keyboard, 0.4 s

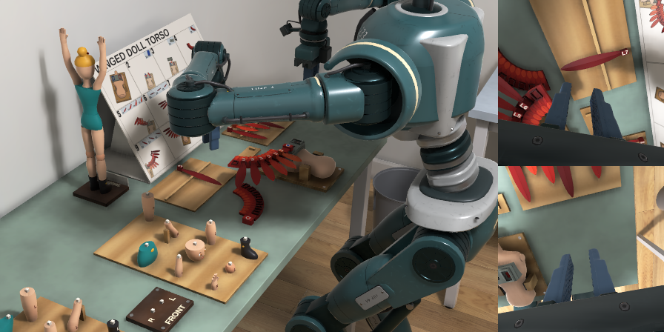R 160 770 1712, 0 100 0, 48 0 88, 22. L -82 801 1483, -1 100 2, -48 -2 88, 26. Base. Camera 909, 0 50 86, 100 -1 0

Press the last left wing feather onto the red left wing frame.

L> a38 f8 w19 i1 q16
